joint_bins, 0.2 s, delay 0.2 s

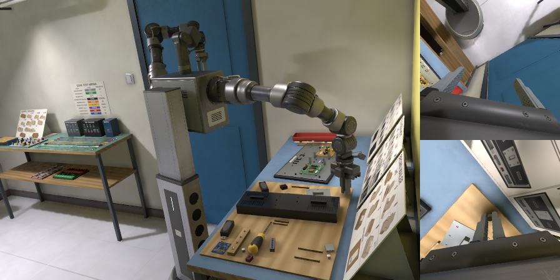R joints 84 99 -124 84 -50 5 -91, 198 -727 31, 0 0 -100, -22 -98 0, 11. L joints 157 31 -130 109 -76 51 128, 431 289 510, 0 0 -100, 44 90 0, 110. Torso joints 811. Base. Camera -1051 -1324 738, 64 71 -30, 70 -70 -15

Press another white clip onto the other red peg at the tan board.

129 119 150 141 104 122 134 0 127 127 128 126 128 128 127 255 128 128 128 128
